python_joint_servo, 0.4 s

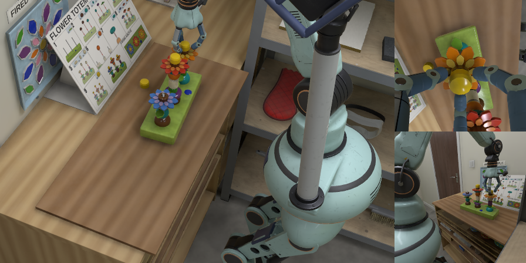R joints 13 17 107 2 49 -159, 436 -103 201, 0 0 -100, -81 59 0, 38, tips 0 -27 146, 24 14 146, -23 14 146. Torso joints 279. Base. Camera -184 1171 1378, 26 -62 -74, -88 -47 8
arm.servo_j([0.229, 0.291, 1.866, 0.040, 0.859, -2.769])
arm.gripper.move(0.038)
arm.move_thumb(0.000, -0.027, 0.146)
arm.move_index(0.024, 0.014, 0.146)
arm.move_middle(-0.023, 0.014, 0.146)
torso.move(0.279)
base.move(0.000, 0.000, 0.000)

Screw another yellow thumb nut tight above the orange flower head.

arm.servo_j([0.228, 0.294, 1.863, 0.037, 0.862, -2.972])
arm.gripper.move(0.036)
arm.move_thumb(0.000, -0.025, 0.146)
arm.move_index(0.021, 0.012, 0.146)
arm.move_middle(-0.021, 0.012, 0.146)
